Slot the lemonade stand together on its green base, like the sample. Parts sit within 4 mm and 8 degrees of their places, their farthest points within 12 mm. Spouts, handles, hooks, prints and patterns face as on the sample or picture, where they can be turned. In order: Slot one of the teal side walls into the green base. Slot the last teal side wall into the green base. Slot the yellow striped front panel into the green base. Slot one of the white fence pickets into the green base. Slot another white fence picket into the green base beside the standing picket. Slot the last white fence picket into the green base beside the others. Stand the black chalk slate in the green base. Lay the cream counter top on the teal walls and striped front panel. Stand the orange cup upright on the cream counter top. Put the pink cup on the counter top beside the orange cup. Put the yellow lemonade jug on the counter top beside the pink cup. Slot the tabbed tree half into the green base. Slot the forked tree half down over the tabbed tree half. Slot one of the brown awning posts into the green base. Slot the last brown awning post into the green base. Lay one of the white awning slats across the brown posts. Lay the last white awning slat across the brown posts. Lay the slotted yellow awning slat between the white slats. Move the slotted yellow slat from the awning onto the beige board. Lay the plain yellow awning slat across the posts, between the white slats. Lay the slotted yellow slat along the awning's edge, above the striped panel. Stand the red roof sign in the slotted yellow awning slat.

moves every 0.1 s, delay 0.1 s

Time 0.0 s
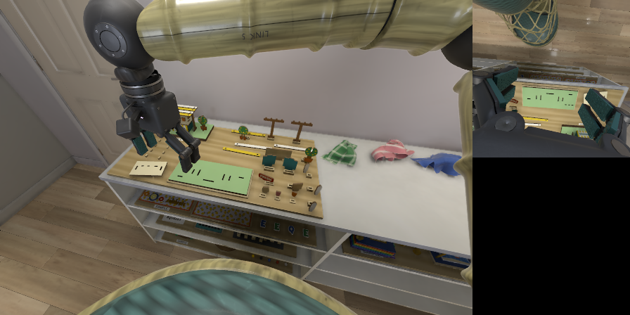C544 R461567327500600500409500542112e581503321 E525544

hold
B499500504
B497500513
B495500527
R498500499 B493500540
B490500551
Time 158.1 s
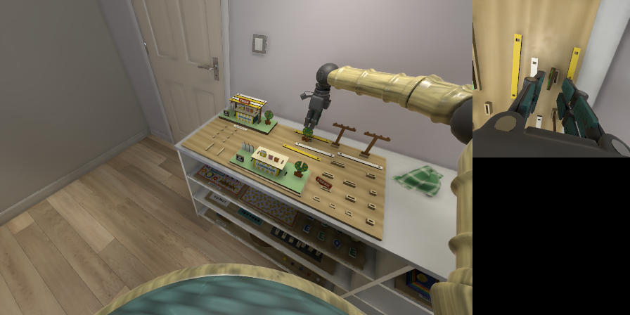C544 R592622446500600500563500577034e631546333 E509544

R499500500500500500488
R498505500
R498512500
R498519500500501500500
R499523500
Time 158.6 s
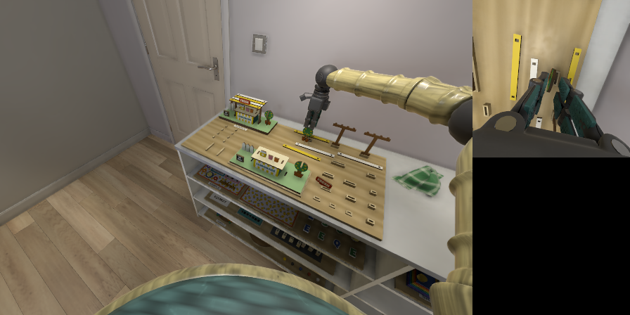C544 R592625446500600500563500577022e630549334 E509544

R499521500
R499515499
R499508499
hold
hold
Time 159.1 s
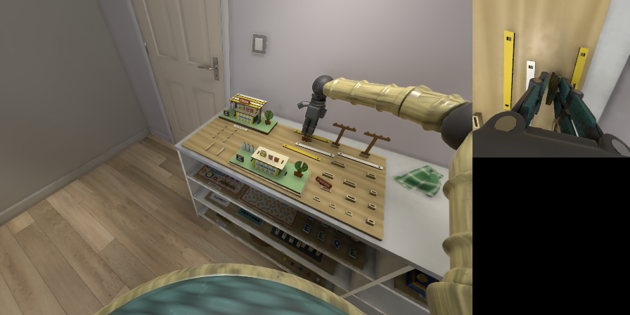C544 R592634446500600500564500577022e630552334 E509544

R499499500500500500478
hold
hold
R500500500
hold
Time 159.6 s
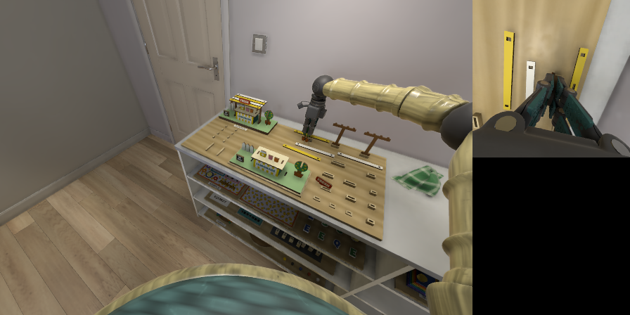C544 R592634446500600500564500577005e630552334 E509544

hold
R500487500500501500500
R499474499500503500500
R497460495500509500500
R496455491500515500500
R494456486500518500500
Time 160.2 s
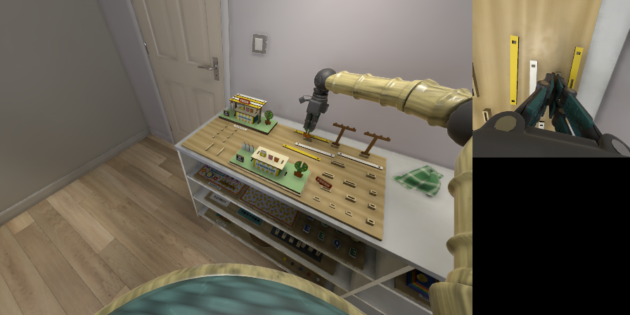C544 R591621445500600500571500570005e631544331 E509544

R492462480500519500500
R489469473499521500500
R486474467499523500500
R483480460499525500500
R481485455499528501500
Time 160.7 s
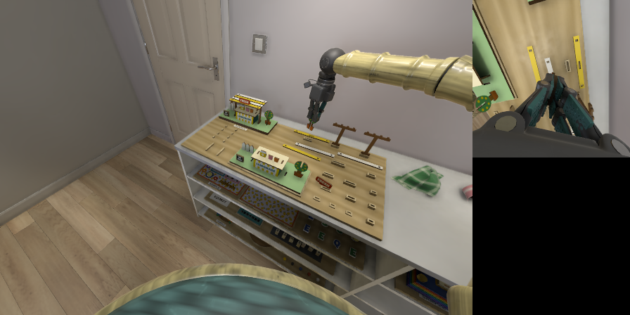C544 R587605433500600500591500542005e636533324 E509544

R478491449499531501500
R476496444499533500500e518484472
R476499442499533500500
R476501442499532501500
R477502445499529501500
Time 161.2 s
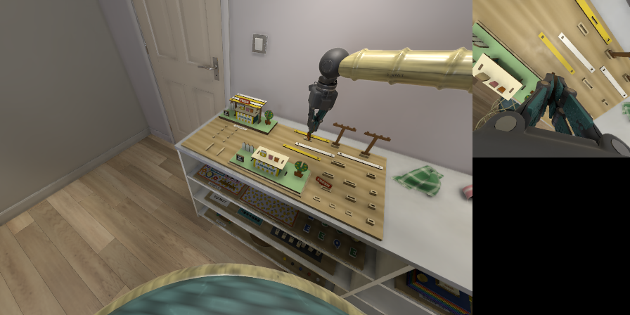C544 R576600406500600501599500486005e646523309 E509544

R479503450499524501500
R483504460499517500500
R487506470499512500500
R492509483499507500500
R496509493e503505501
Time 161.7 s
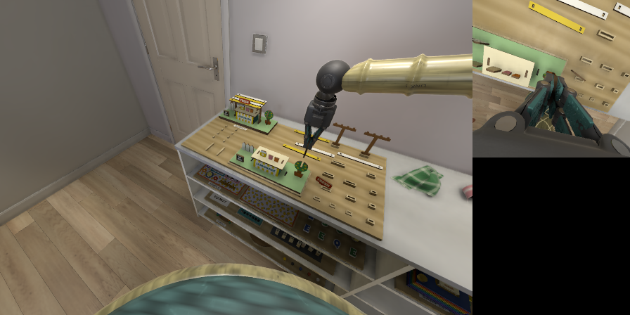C544 R566602382500600501586500449005e650517299 E509544

R498506498
hold
hold
hold
R500502499
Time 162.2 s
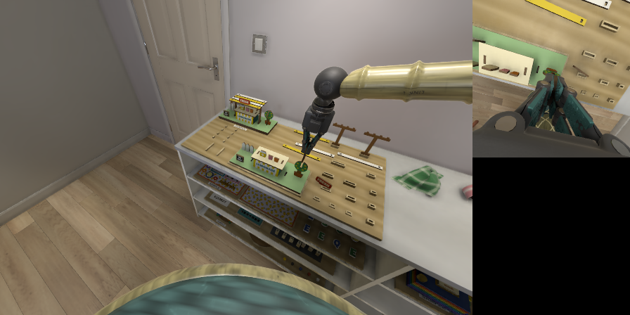C544 R565605380500600500585500447005e651518300 E509544

R501503498501501499500
R501504498502501498500
R500504499
R499505500
R500506500
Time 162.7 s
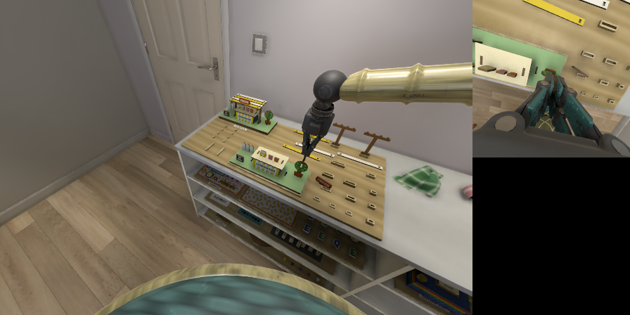C544 R565607379502600502584499446005e651518300 E509544

R500504500
hold
hold
R500506500
R500507500
hold
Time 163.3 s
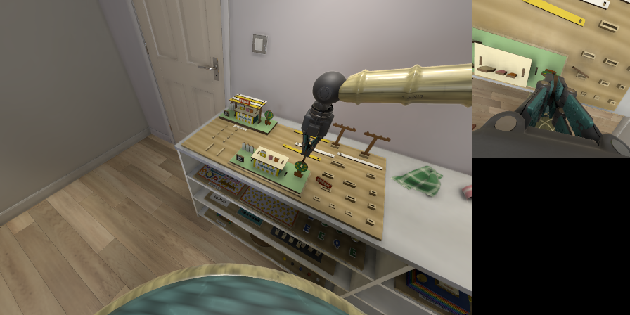C544 R565607379502600502584499446005e650518300 E509544

hold
R500502500
R500498499
R500497500
hold
hold
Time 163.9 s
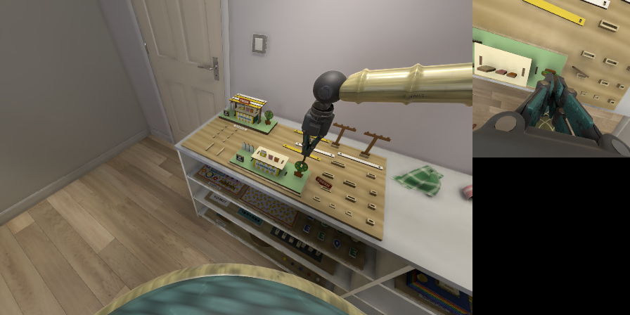C544 R565607379502600502584499446005e650518300 E509544

hold
R500501500
R501502501499499501500
R500504501
R500505500
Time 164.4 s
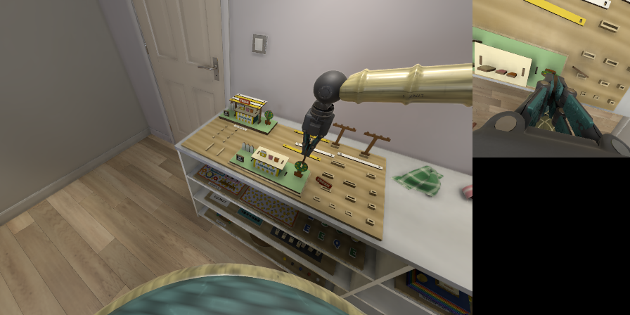C544 R566607379501600501585500447005e651518300 E509544

hold
hold
R500505500
hold
hold
R500506500
R500507500
R500508500
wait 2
R500503500
R500498500
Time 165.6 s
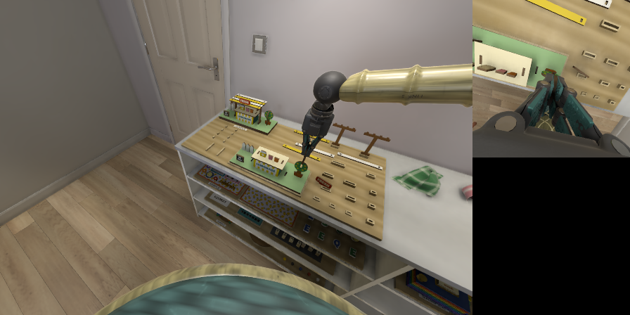C544 R565607380501600501585500447005e651519300 E509544

R500497500
hold
hold
hold
R500500501
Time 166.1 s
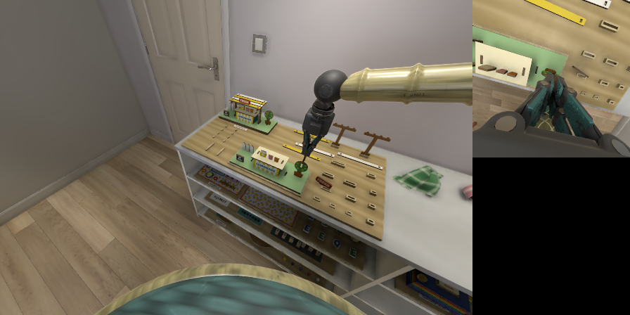C544 R565606379501600501585500447005e651518299 E509544

R500501501
R500503500
R500505500
hold
hold
R500500500
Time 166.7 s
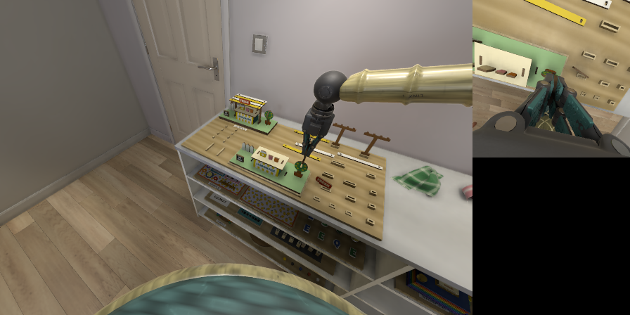C544 R566607380501600501585500447005e651518300 E509544

R500498500
hold
R499498500
hold
hold
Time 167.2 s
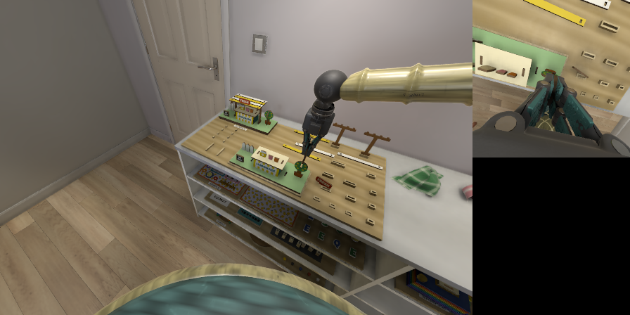C544 R566606380501600501585500447005e651518300 E509544

R499500498
R498500497
hold
R499500499
R499502499
